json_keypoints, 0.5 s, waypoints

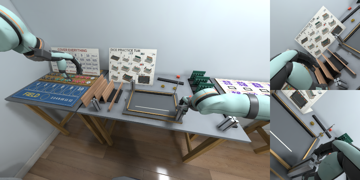R 502 -163 102, -1 1 -100, 100 -4 -1, 37, tips 13 14 104, 20 64 105, 5 64 105. L 427 329 323, 0 0 -100, -100 1 0, 40, tips 13 -13 104, 20 -66 105, 5 -65 105. Base. Camera 169 18 517, 72 17 -67, 20 -98 -3
{"right": {"points": [504.2, -163.3, 222.0, 474.0, -161.6, 102.5, 531.0, -163.7, 101.6], "thumb": [13.0, 14.3, 104.3], "index": [20.3, 63.8, 105.3], "middle": [5.3, 64.0, 105.1]}, "left": {"points": [426.8, 329.3, 442.8, 396.8, 329.3, 322.7, 457.0, 328.9, 322.8], "thumb": [12.7, -12.9, 104.2], "index": [20.4, -65.8, 105.3], "middle": [5.4, -65.3, 105.1]}, "base": [0.0, 0.0, 0.000]}

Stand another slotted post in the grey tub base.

{"right": {"points": [504.1, -172.2, 265.5, 471.2, -170.4, 146.0, 533.5, -172.8, 145.1], "thumb": [13.0, 11.1, 104.3], "index": [20.3, 67.4, 105.3], "middle": [5.3, 67.2, 105.1]}, "left": {"points": [426.9, 329.2, 442.8, 396.9, 329.2, 322.8, 457.0, 328.8, 322.8], "thumb": [12.8, -12.6, 104.2], "index": [20.5, -66.0, 105.3], "middle": [5.3, -65.4, 105.1]}, "base": [0.1, -0.1, 0.000]}
